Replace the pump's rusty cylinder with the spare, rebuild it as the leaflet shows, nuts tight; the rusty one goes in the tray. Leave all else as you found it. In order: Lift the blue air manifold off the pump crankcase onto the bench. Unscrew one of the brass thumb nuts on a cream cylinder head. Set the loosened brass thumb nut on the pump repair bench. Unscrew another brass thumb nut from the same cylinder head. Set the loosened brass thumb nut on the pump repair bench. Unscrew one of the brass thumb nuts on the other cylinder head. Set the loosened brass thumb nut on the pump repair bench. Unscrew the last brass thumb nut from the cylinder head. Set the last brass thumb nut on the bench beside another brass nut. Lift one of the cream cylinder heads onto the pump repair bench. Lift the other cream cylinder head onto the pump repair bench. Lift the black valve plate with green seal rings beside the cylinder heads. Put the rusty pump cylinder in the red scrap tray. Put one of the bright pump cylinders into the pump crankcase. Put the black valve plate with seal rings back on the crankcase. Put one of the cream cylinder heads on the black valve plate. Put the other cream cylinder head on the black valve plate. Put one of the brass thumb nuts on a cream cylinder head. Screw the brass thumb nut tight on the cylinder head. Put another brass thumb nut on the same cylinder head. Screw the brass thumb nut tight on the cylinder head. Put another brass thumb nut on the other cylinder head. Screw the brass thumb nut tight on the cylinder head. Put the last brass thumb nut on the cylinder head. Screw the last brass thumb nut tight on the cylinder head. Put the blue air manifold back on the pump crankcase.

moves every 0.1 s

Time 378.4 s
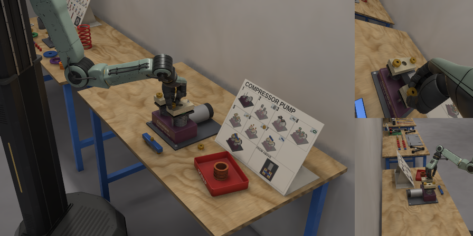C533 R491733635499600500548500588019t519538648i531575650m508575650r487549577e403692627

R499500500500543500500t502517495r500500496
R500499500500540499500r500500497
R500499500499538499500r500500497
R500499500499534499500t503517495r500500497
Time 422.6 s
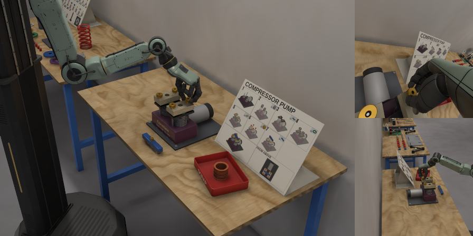C533 R508733646500600500593500464018t521538648i531574649m508575650r487551567e395694638

R499500498500534500500
R500499498500536501500
R499500498500537501500
R499500498499539501500
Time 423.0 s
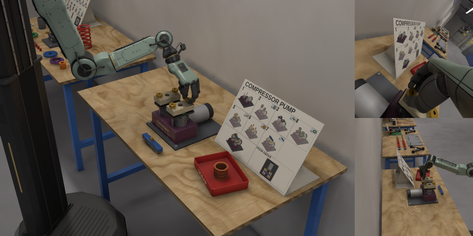C533 R508733646501600501562500422018t519537648i531573650m508575649r487552567e404692643

R498499497499540502500
R498499498500537502500
R498499498500531502500t501513496i499495498m500494498
R497499497500519502500t501504499i500499499m500498499
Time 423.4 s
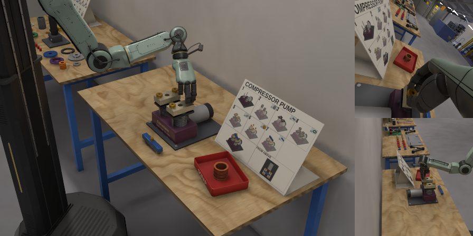C533 R509733646501600500513500401018t518537649i531573649m508575650r487552567e418686649

R497499498500509501500t501500500i500501500m500500499
Rt502500500m500501500
R497500499i500502501
Rt501501499i500501500m500502500
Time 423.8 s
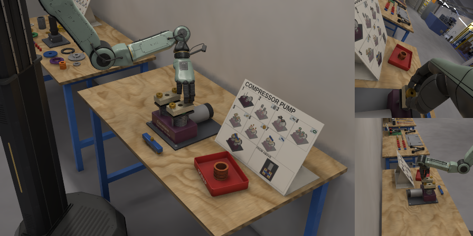C533 R508732646501600500505500400023t519533649i531575650m508576650r487552567e420685649

Rt500499499i500504500m500504500
Rt500495499i499509499m500507500r500498504
Rt500493500i499509500m500507501r500498506
Ri500506500m500505500r500499506
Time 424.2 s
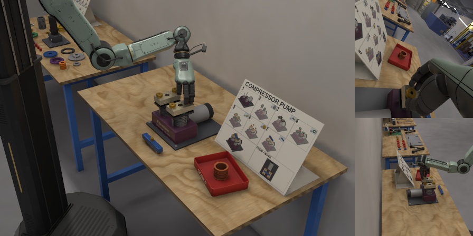C533 R508732646501600500505500400034t519529648i530583649m508582650r487550570e420685649

R500499500500499501500t500498500m500502500r500499507
R500496500500497501500t500498500i500502500m500503500r500499506
R500492500500494500500r500498505
R500487500500490500500r500499503
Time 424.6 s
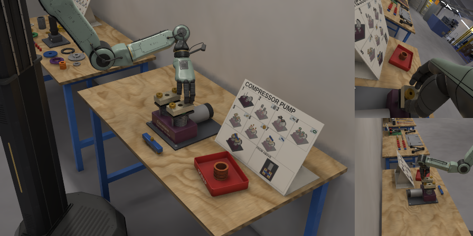C533 R508731646500600500510500400041t519526648i531586650m508586650r487549578e420685649

R499483499500486500500
R497480497500483500500
R494481494500482500500
R491488490500482500500
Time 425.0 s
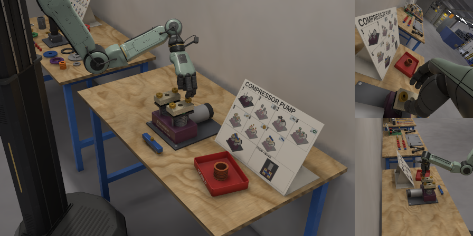C533 R506722644500600500533500406042t519525648i530586650m508587650r487548580e413688647

R487495486500482500500
R485499485500482500500
R484500486500482499500
R483500487500482499500
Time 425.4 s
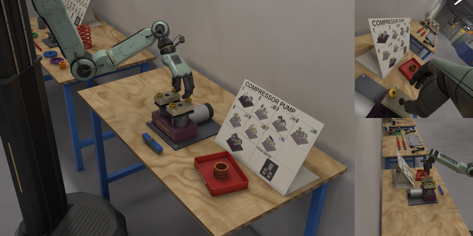C533 R500721638500600500558500419042t519525648i530586650m508587650r487548580e401693641

R482500486500482500500
R481501487500481500500
R480503487500481500500
R480504487500482500500
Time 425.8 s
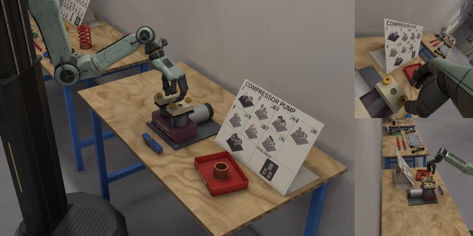C533 R492722633500600500579500439042t519525648i530586650m508587650r487548580e386696636

R480505488500483500500
R479507489500482500500
R479510489500482500500
R480512490500482500500
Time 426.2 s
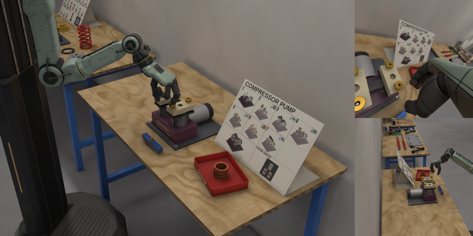C533 R483725628500600500593500463042t519525648i530586650m508587650r487548580e372696634

R480514491500482500500
R482516492500482500500
R484518493500482500500
R486520494500482500500
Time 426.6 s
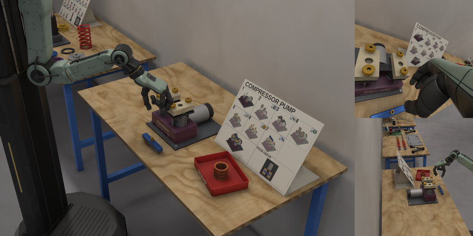C533 R475732624500600500600500491042t519525648i530586650m508587650r487548580e362695637

R489522495500482500500
R491523496500481500500
R493523497500481500500
R495523498500482500500
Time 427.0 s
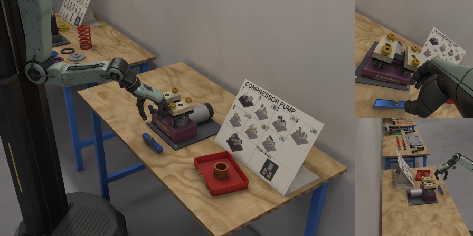C533 R471741623500600500598500520042t519525648i530586650m508587650r487548580e361695640

R497523499500482500500
R498524499500482500500
R499523499500483500500
R500519500500485500500
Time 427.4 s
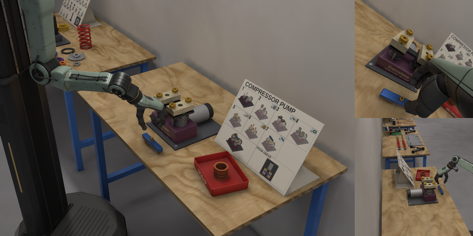C533 R469752622500600500589500545042t519525648i530586650m508587650r487548580e366695639

R500515500500489500500
R500514500
R500513500500499501500
R500508500
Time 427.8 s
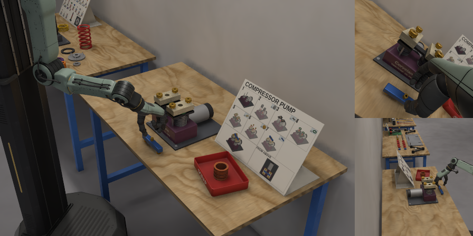C533 R470759622500600500584500554042t519525648i530586650m508587650r487548580e369696638

R500503500500500500500
hold
hold
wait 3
R500501499
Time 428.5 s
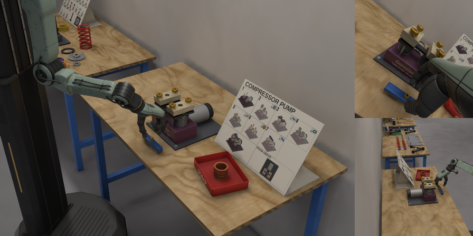C533 R470759622500600500584500554042t519525648i530586650m508587650r487548580e369696638

hold
hold
hold
R500503500
R500506500
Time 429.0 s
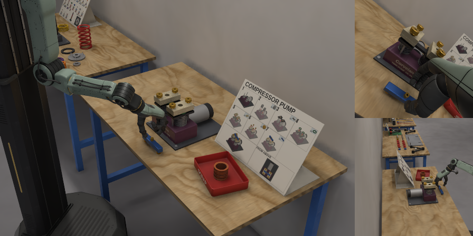C533 R469760622500600500584500554042t519525648i530586650m508587650r487548580e369696638

R500508500
R500510500
R500517500
R500522500t500502500m500498500
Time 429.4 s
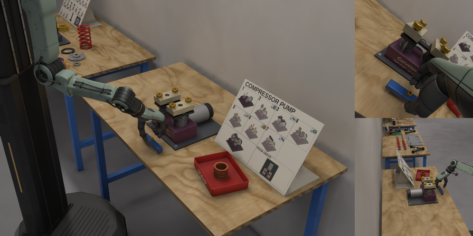C533 R470765622500600500584500554042t519525648i530586650m508587650r487548580e370696637

R500520500t500505500i500496500m500495500
R500514500t500509500i500493500m500491500
R500507500t500511500i500490500m500489500
Rt500510500i500489500m500489500
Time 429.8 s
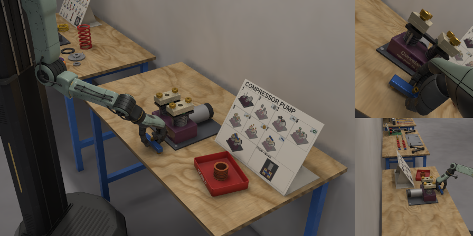C533 R470772622500600500584500554027t519533648i530580650m508578650r487548580e371696637

Rt500509500i500490500m500495500
Rt501503498i500500499m500498498r500500499
R499499500t502513495i499498498m500495496r500500497
R500492500t503522491i498493496m499490494r500500496
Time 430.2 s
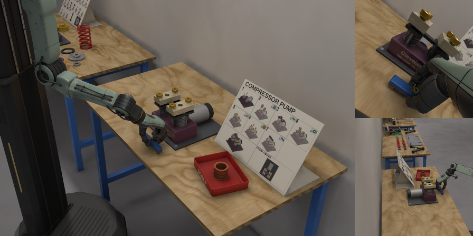C533 R469772622500600500584500554021t520536648i531576649m508576650r487548579e371696637

R501481500i499491497
R500468500t501521494i499489497m499488496r500500497
R499457500500499500500t501520494i499488497r500500497
R500450500r500500497
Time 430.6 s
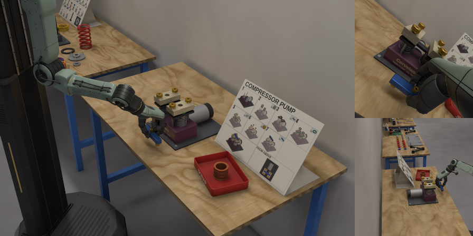C533 R469759622500600500584500555019t520538648i530576649m508575650r487548574e369696638

R501446501t501521493r500501497
R503446503i499490497r500501497
R506447507
R512450515r500501497
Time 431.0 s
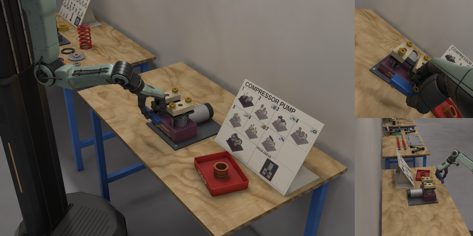C533 R471735624501600499584500555018t520538648i531576650m508575650r487549571e371696637

R518456523
R525465531
R530474537r500502498
R532485540501500500500
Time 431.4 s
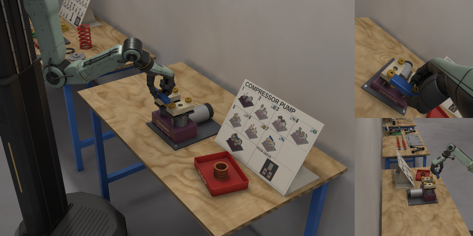C533 R481720636500600499584501555018t520538648i531576650m508575650r487551568e381696633

R532495540
R525509532
R517520522
R507522511
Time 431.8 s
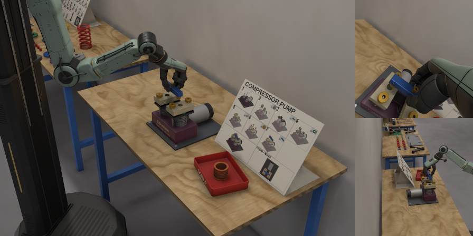C533 R492723650499600499584501555018t520538648i531576650m508575650r487552567e389695634

R502519502
R499512499
hold
R500500500
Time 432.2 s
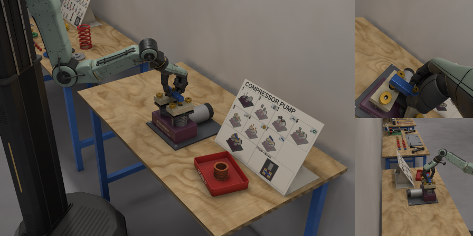C533 R492728651500600500584500555018t520538648i531576650m508575650r487552567e388695634

hold
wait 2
R500500499
R500500499501499500500
R500501499502499500500
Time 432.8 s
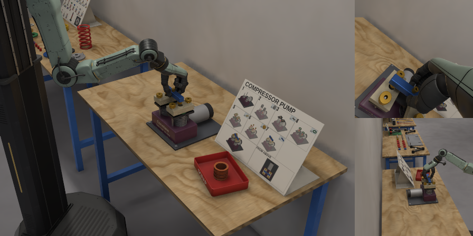C533 R493729651500600501583500555018t520538648i531576650m508575650r487552567e388695634

R500501499502498500500
R500502499
R500502499501499499500
R500505500501499499500
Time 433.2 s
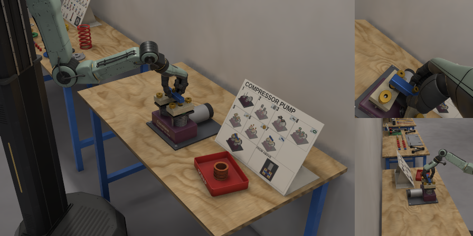C533 R493729651501600503582498557018t520538648i531576650m508575650r487552567e388695634

R500509500t500521493
R500509500
R500508500
R500505500
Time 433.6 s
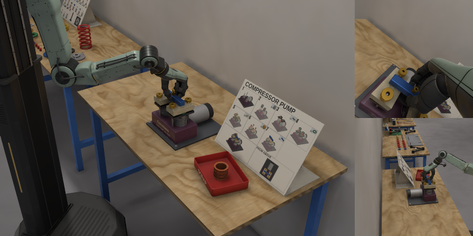C533 R493733651501600503582498557018t519538648i531576649m508575650r487552567e387695634

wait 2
Rt500511497i499495498m500494498
R500499500t501500500i500499500m500499500
Rt500499500i500501500m500501500
hold
Rt500500499i500501500m500501500
Rt500499500i500501500m500501500
Rt500496500i500505500m500505500r500500501
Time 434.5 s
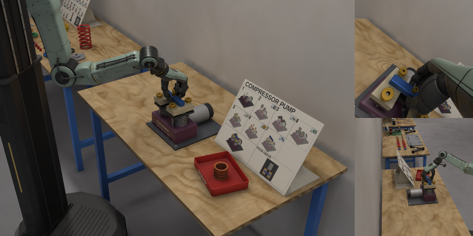C533 R493734651501600503582497557023t519535648i531578650m508577650r487552567e387695634

Rt500490500i500509500m500510499r500498505
Rt500491500r500498506
Rt500494501r500499506
R499498500m500502500r500499507
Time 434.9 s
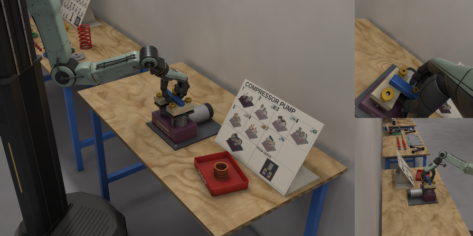C533 R493734651501600503582497557041t519526648i531586650m508587649r487550573e387695634

R499491499r500499506
R498482499r500498505
R498470499499500501500
R497460498t500498499i500502500m500502500
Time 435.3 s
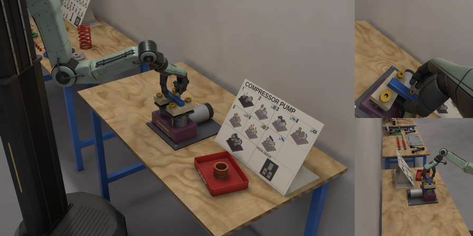C533 R492726650501600503582498557042t519526649i531587650m508587649r487548579e388695634

R496455498499500501500t500494499i500506500m500505500
R496454498499500501500t500491500i500509500m500509500
R496454499t500489500i500511500m500511500
R496459499499500501500t500489500i500511500m500511500
